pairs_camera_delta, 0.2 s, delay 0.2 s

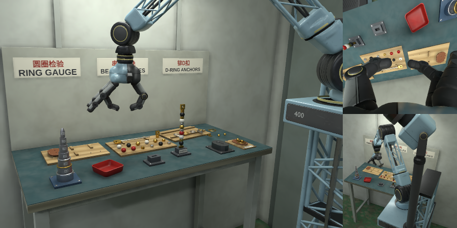R -177 -17 1115, -5 96 26, -96 2 -27, 38, tips 0 -32 158, 30 124 157, 0 29 160, -30 125 157. Base. Camera 1257, 3 -97 -22

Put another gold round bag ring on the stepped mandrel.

position x=+66 y=-10 z=+84 rotation rx=-1.1 ry=+11.6 rz=+2.3 grip=+1 thumb thumb_x=+0 thumb_y=+0 thumb_z=+0 index index_x=+0 index_y=+0 index_z=+0 middle middle_x=+0 middle_y=+0 middle_z=+0 ring ring_x=+0 ring_y=+1 ring_z=+0
